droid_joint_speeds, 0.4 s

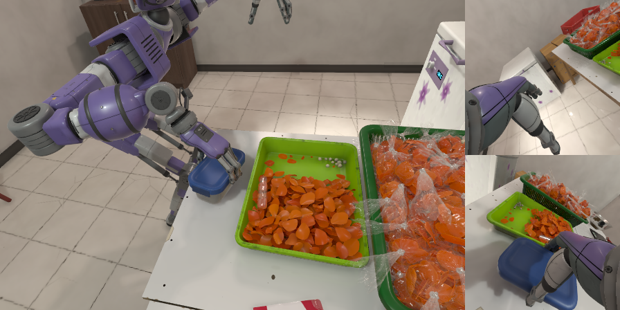R joints -35 71 77 133 66 -69 42, 405 -414 825, -1 2 -100, 97 -25 -2, 96, tips 15 -8 124, 21 104 125, 3 101 125, -13 101 122. L joints 151 36 -74 116 84 -101 78, 482 68 1032, 0 0 -100, -100 0 0, 96, tips 15 12 123, 21 -106 124, 4 -106 125, -13 -107 122. Torso joints 247. Camera 592 -887 1322, -22 71 -67, 97 21 -9

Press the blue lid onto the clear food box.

[-0.01, -0.01, -0.04, 0.00, -0.04, 0.04, 0.02, 0.15, 0.000, 0.000, 0.000, 0.000, 0.000, 0.000, 0.000, 0.000, 0.000, 0.000, 0.000, 0.000, 0.00, 0.00, 0.00, 0.00, 0.00, 0.00, 0.00, 0.00, 0.000, 0.000, 0.000, 0.000, 0.000, 0.000, 0.000, 0.000, 0.000, 0.000, 0.000, 0.000, 0.000]
